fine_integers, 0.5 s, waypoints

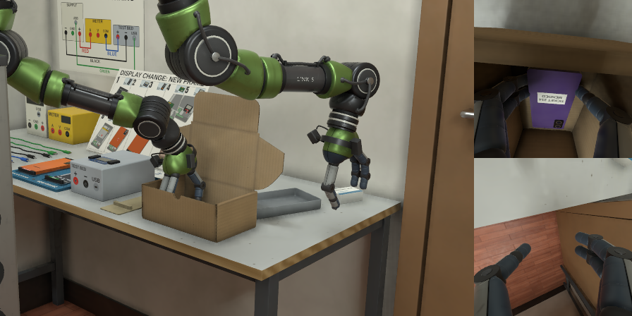R 554 -364 114, 34 3 -94, 94 -1 34, 68, tips 0 -43 145, 12 42 146, -12 42 146. L 405 -22 22, 1 -14 -99, 100 8 0, 66, tips 0 42 145, 12 -41 146, -12 -42 147. Base. Camera -547 -1088 494, 71 67 -24, 69 -72 3
55419,-36394,11393,20455,20410,3881,6782,0,-4333,14516,1151,4159,14643,-1151,4159,14643,40507,-2227,2159,20556,22294,-1415,6600,0,4157,14495,1152,-4141,14639,-1151,-4165,14669,0,0,0

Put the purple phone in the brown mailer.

55418,-36387,11413,20453,20410,3868,6807,0,-4360,14516,1152,4157,14644,-1151,4157,14644,40453,-2216,1923,20537,22273,-1418,7645,0,4678,14521,1151,-4659,14714,-1152,-4646,14679,70,-50,3
